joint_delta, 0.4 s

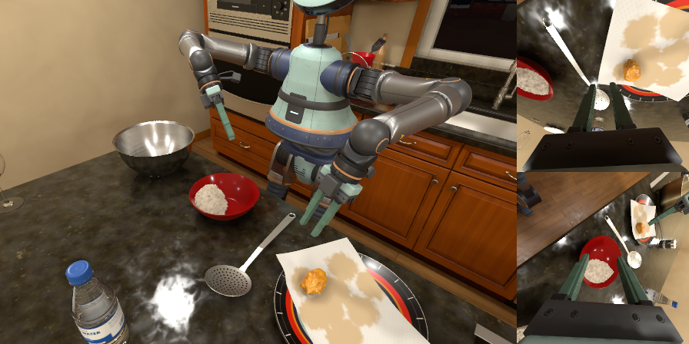R joints 107 35 -100 98 -61 51 -86, 471 2 193, 11 64 -76, 58 58 57, 54. L joints 113 56 -119 77 113 -63 5, 566 349 126, 30 -22 -93, 20 97 -16, 26. Torso joints 388. Camera 1008 558 576, -64 -53 -55, -66 75 4

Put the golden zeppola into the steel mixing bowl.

L456427463386442493609537
